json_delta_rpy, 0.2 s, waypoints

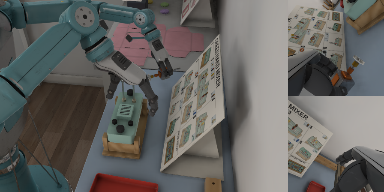R 578 -261 302, 0 0 -100, 90 -44 0, 96, tips 15 -12 123, 21 106 124, 4 106 125. L 697 177 76, 25 11 -96, -39 92 0, 30, tips 15 -25 124, 21 -69 125, 4 -70 125. Base. Camera 603 -784 768, 1 76 -65, 100 -2 -1

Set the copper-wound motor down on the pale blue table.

{"right": {"position": {"x": -0.6, "y": 0.4, "z": 0.2}}, "left": {"position": {"x": -0.7, "y": 0.2, "z": 1.2}, "grip": 0.16, "thumb": {"thumb_x": 3.0, "thumb_y": -30.9, "thumb_z": -11.0}, "index": {"index_x": -0.6, "index_y": 20.7, "index_z": -6.4}, "middle": {"middle_x": 0.4, "middle_y": 10.5, "middle_z": -3.3}}, "base": {"forward": -0.2, "left": 0.0, "turn_left": 0.0}}
